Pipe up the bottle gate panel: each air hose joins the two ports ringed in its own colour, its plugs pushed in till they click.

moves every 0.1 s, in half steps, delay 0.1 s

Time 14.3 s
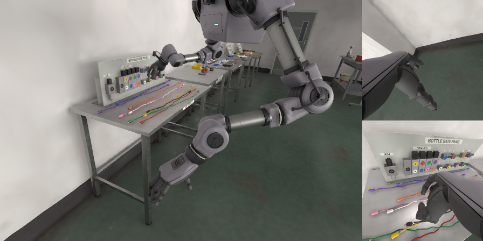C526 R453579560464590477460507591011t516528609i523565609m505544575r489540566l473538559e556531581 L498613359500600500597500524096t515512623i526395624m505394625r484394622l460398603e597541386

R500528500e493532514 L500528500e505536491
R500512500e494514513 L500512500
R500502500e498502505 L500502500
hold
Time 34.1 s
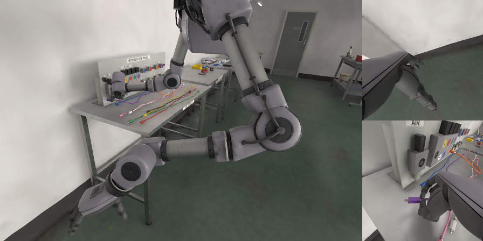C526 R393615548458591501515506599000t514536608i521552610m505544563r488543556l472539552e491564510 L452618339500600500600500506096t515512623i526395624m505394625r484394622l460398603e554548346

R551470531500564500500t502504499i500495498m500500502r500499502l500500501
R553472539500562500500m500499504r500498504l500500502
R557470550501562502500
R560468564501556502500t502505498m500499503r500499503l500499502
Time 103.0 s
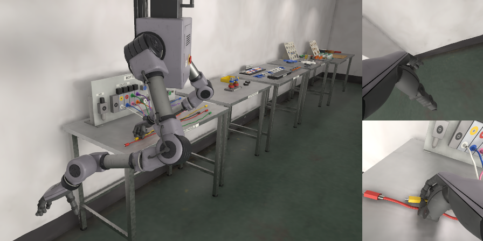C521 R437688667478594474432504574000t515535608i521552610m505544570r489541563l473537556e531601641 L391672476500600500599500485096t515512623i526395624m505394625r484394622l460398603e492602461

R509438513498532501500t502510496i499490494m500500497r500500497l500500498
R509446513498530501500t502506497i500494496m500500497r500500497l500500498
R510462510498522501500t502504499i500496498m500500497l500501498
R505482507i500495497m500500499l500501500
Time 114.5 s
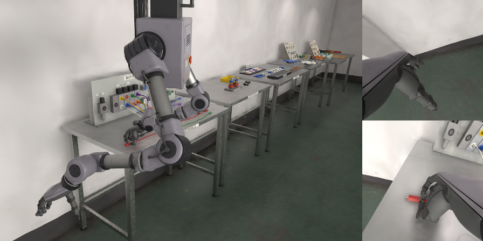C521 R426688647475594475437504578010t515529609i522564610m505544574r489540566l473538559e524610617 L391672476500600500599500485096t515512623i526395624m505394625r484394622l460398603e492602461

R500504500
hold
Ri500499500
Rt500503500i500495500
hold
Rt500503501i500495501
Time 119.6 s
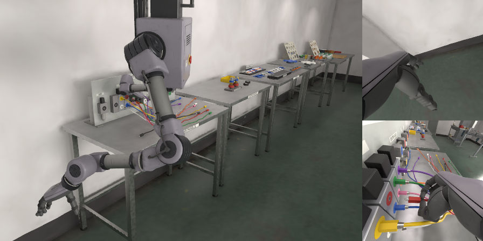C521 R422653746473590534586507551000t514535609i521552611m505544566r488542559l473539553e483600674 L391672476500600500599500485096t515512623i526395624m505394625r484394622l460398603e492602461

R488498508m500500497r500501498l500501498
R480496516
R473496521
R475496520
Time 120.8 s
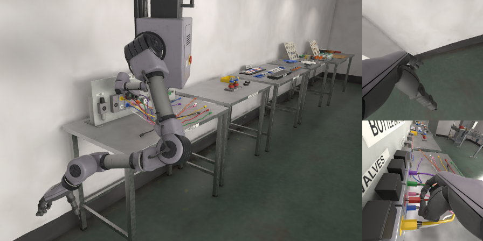C521 R415651751473590534586507550000t514536609i521553611m505544564r488543557l472540552e472600674 L391672476500600500599500485096t515512623i526395624m505394625r484394622l460398603e492602461

Rt503510496i499489493
R494496502t503510495i499488492r500499501
Rt503511495
Ri499487491
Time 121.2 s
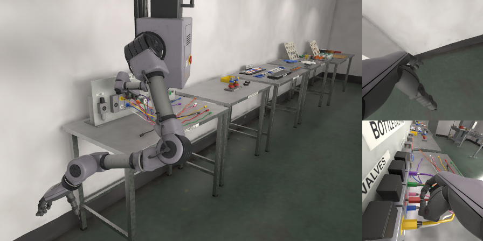C521 R415650751473590534586507550000t513536609i521553611m505544564r488542557l472540552e472599674 L391672476500600500599500485096t515512623i526395624m505394625r484394622l460398603e492602461

Rt504512494i499486491r500501499
R489496505
R483494507
R480492509
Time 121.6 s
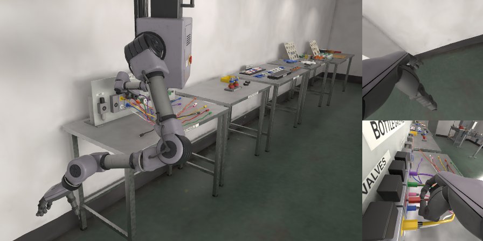C521 R415650751473590534586507550000t513536608i521553611m505544564r488543556l472540552e472599674 L391672476500600500599500485096t515512623i526395624m505394625r484394622l460398603e492602461

R476492511t504512494i499486490m500501499l500500499
R474490511
R469488511
R467488515
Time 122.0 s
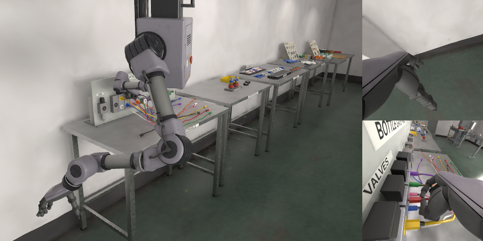C521 R414650752474590534587506550000t513538608i521554611m505545563r488543556l472540551e469599673 L392672475500600500599500485096t515512623i526395624m505394625r484394622l460398603e492602461

R462486516
hold
hold
R480490509
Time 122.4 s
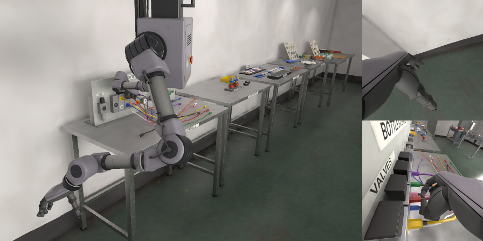C521 R413650752475591534587506549000t513539608i522555611m505545563r488543556l472540551e466599673 L392672475500600499599500485096t515512623i526395624m505394625r484394622l460398603e492602461

R493496505
R503500501
R509502496500498500500
hold
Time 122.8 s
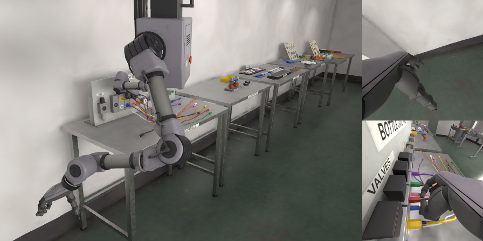C521 R413650752473590534586507550000t513538608i521554611m505545563r488543556l472540551e470599674 L391672476500600500599500485096t515512623i526395624m505394625r484394622l460398603e492602461

hold
R504502495
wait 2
R505502497t503507496i500492493m500499502r500499502l500499502
R503502498t502498499i500503497m500498507r500498506l501498505
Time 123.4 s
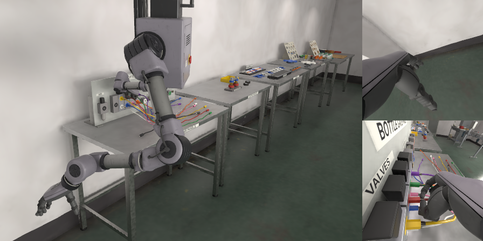C521 R414650752473590534586507550000t514537608i521553611m505545563r488543556l472540551e471599674 L391672476500600500599500485096t515512623i526395624m505394625r484394622l460398603e492602461

Rt502492500i501510498m500499507r500499507l501498507
R503498498t501492500i501512499m500499508r500499506l500499505
R507484495t500493501m500500506r500499505l500500504
R513472487500498500500t500497500i500503500r500499503l500500502
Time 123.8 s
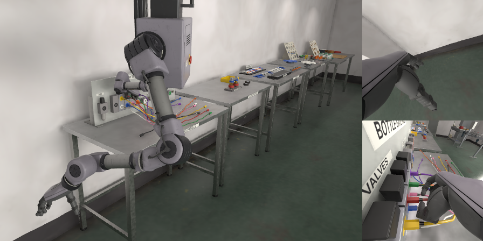C521 R414650751473590534586507550009t516529608i522563609m505543572r489541564l473538558e471599674 L391672476500600500599500485096t515512623i526395624m505394625r484394622l460398603e492602461

R525464469501490497500
R532466454501480497500t500501500i500499500
R534478443501464494500
R533490439499450491500
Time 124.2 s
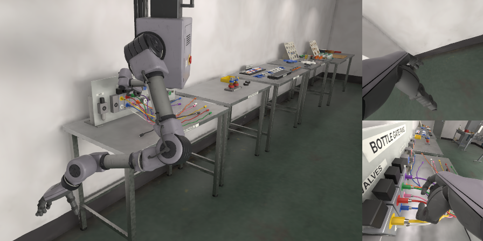C521 R420642744471590532580505559011t516528608i522564609m505543575r489540566l473538560e485596678 L391672476500600500599500485096t515512623i526395624m505394625r484394622l460398603e492602461

R531502435498444489500
R526508436499444488500
R524512435499444488500
R521514439499446491500
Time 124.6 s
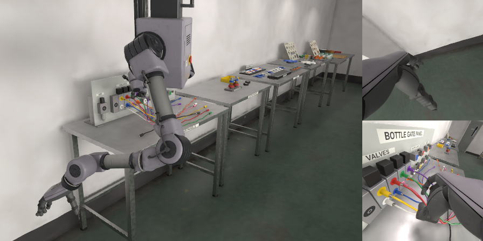C521 R426643730468593520551499586010t515529608i522564609m505544575r489540566l473538560e506584684 L391672476500600500599500485096t515512623i526395624m505394625r484394622l460398603e492602461

R520518440499446491500
R520522440499448491500
R519528439499448491500
R519530439499446491500
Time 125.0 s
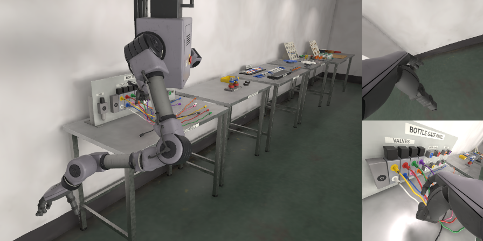C521 R431647716469595508514496599010t515529608i522564609m505544575r489540566l473538560e515567690 L391672476500600500599500485096t515512623i526395624m505394625r484394622l460398603e492602461

R519532439500446490500
R520532440500448490500
R520540440499448491500
R520546440500446493500
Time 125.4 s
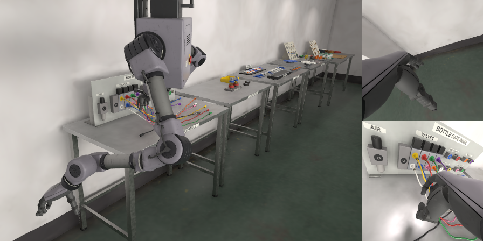C521 R435654703476597497474496597010t515529608i522564609m505544575r489540566l473538560e522565688 L391672476500600500599500485096t515512623i526395624m505394625r484394622l460398603e492602461

R520554440500446493500
R523562441500446493500
R522566446501448494500
R521564456501454497500
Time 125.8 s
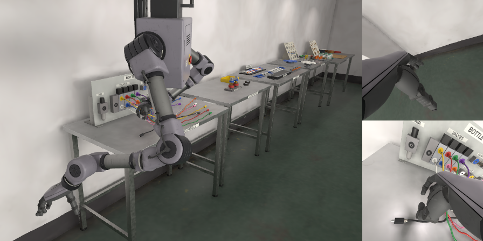C521 R440666690484598490439498579010t515529608i522564609m505544575r489540566l473538560e532575675 L391672476500600500599500485096t515512623i526395624m505394625r484394622l460398603e492602461

R514550471501468497500
R507534485501480497500
R501516494499490498500
hold
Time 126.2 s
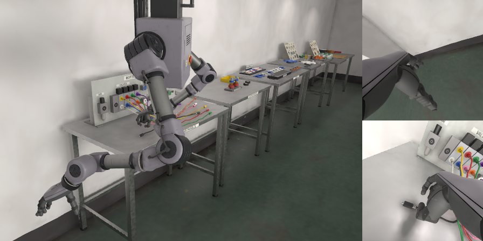C521 R443676684489599487423499564010t515529608i522564609m505544575r489540566l473538560e535584664 L391672476500600500599500485096t515512623i526395624m505394625r484394622l460398603e492602461

hold
hold
hold
R500512500
R502526499500498500500
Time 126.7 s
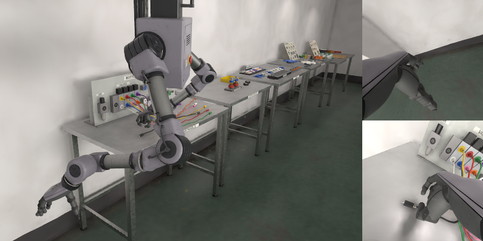C521 R443676684489598487423500564010t515529608i522564609m505544575r489540566l473538560e535584664 L391672476500600500599500485096t515512623i526395624m505394625r484394622l460398603e492602461

R501544497500496500500
R501556497500494500500
R498550497
R499536498
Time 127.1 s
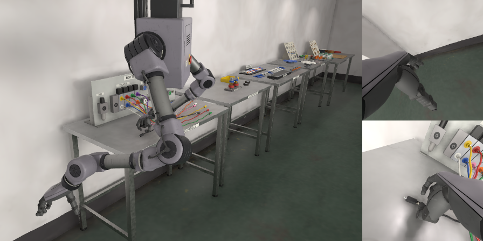C521 R443684684489598486421500561010t515529608i522564609m505544575r489540566l473538560e532592657 L391672476500600500599500485096t515512623i526395624m505394625r484394622l460398603e492602461

R500520500
hold
hold
Rt500499501
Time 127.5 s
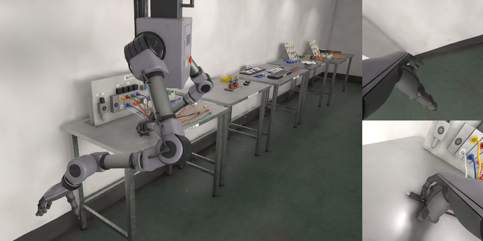C521 R443689684489598486421500561010t516529608i522564609m505544575r489540566l473538560e530596654 L391672476500600500599500485096t515512623i526395624m505394625r484394622l460398603e492602461

Rt500500501i500499501
Rt500503501i500496501
Rt500504501i500495500
Ri500495500
Rt499503500i499495500
Ri499495500
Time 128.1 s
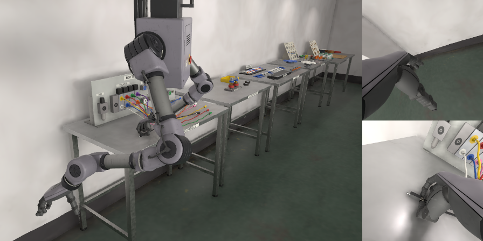C521 R443689684489598486421500561004t516532608i522559610m505544575r489540566l473538560e530596654 L391672476500600500599500485096t515512623i526395624m505394625r484394622l460398603e492602461

Rt499502500i499495500
Rt500503501i500495500
Rt500501500i500499499
Rt501506498i500494497m500500497r500500498l500500498
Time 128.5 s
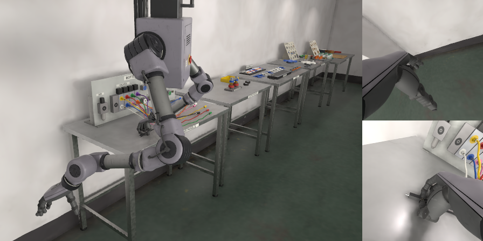C521 R443689684489598486421500561000t515534608i521554610m505544575r489540566l473538560e530596654 L391672476500600500599500485096t515512623i526395624m505394625r484394622l460398603e492602461

Rt501511495i499490493r500500497
Rt501511495i499488493m500500497l500500497
Rm500500497r500500497
Rt502511496m500500497r500500497l500500498
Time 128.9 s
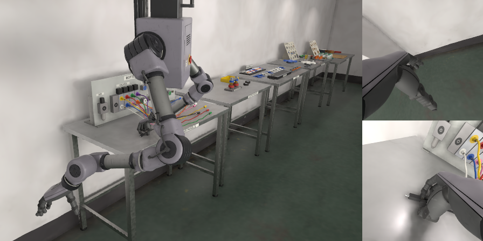C521 R443689684489598486421500561000t515535607i521552609m505544572r489540564l473538557e530596653 L391672476500600500599500485096t515512623i526395624m505394625r484394622l460398603e492602461

R501498502m500500497l500500498
R501482502500506500500m500500497r500500497l500500498
R502462503499514503500t502509496i500491495m500500497l500500498
R500444507499528506500t501506498i499494497m500500497r500501497l500501498
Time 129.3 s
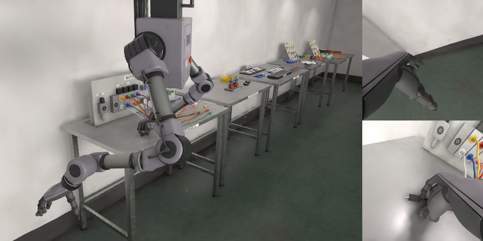C521 R443688684489598486422500562000t515536607i521552609m505544568r489540560l473538555e531595654 L391672476500600500599500485096t515512623i526395624m505394625r484394622l460398603e492602461

R495434513499542506500t501507497i499493496m500500497r500501497l500501498
R483436514498548508500t502509496i500491495m500500497l500501498
R474444515500550510500t502510496i499490494m500501498r500501499
R467452515498552508500t502511495i499489493r500502499l500501499
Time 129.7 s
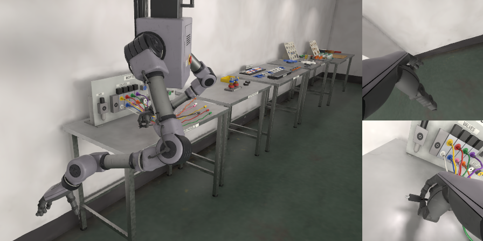C521 R441675686481598490442497581000t515536608i521552609m505544564r488541557l473539552e535588659 L391672476500600500599500485096t515512623i526395624m505394625r484394622l460398603e492602461

R460460515498552508500t502512495
R454470514498550508500t503512495i499489493l500501499
R453478513498550508500
R451482514498552508500
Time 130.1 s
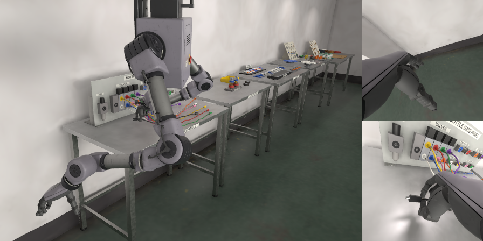C521 R433666690472596498477496597000t514536608i521552609m505545563r488543556l472540551e529595656 L391672476500600500599500485096t515512623i526395624m505394625r484394622l460398603e492602461

R450484515498552508500
R448488516500552507500
R448492516500550507500
R445494516498552508500t503511495i499490494
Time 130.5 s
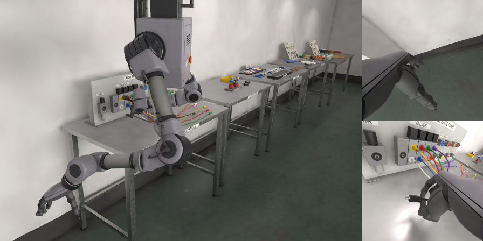C521 R422662694467594508516497599000t514536608i521552609m505545563r488543556l472540551e514609647 L391672476500600500599500485096t515512623i526395624m505394625r484394622l460398603e492602461

R446496517498552508500i499489493
R445498518500550507500t503512495
R441500521498552508500t503511495i499490494
R440500522498550508500t503512494i499489493
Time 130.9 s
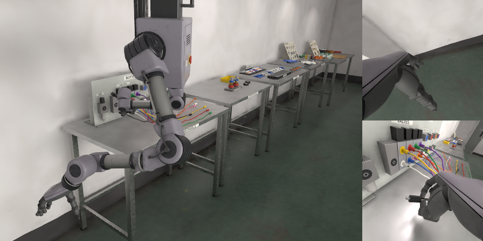C521 R410661698467592520552500585000t514536608i521552609m505545563r488543556l472540551e491617641 L391672476500600500599500485096t515512623i526395624m505394625r484394622l460398603e492602461

R437502524498550508500t503511495i499490494
R439504525499546506500t503512495i499489493
R447504525499538506500
R459502521498526504500
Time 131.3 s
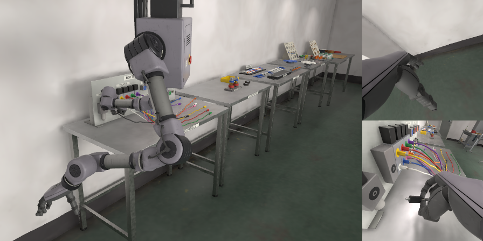C521 R397661703471590531579505561000t513536608i521552609m505545563r488543556l472540551e466616641 L391672476500600500599500485096t515512623i526395624m505394625r484394622l460398603e492602461

R474502515499512503500t503510495i499490494
R488502508500504500500t503509496i499491495
Rt503505498i499494497m500501499
R498498501
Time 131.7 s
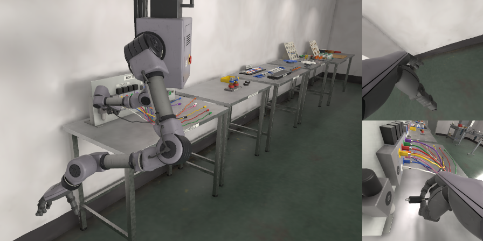C521 R391662707473590534586507550000t513536608i521552609m505545563r488543556l472540551e455613642 L391672476500600500599500485096t515512623i526395624m505394625r484394622l460398603e492602461

hold
hold
hold
R498502504
R496504508
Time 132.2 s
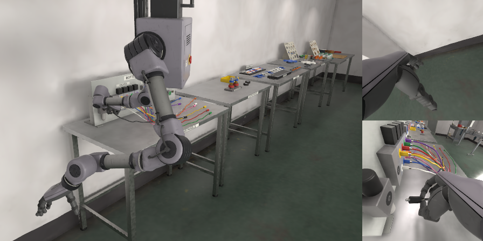C521 R391662707473590534586507550000t513536608i521552610m505546562r488543556l472540551e455613642 L391672476500600500599500485096t515512623i526395624m505394625r484394622l460398603e492602461

R489504515
R485504520
R480502521
R480502521
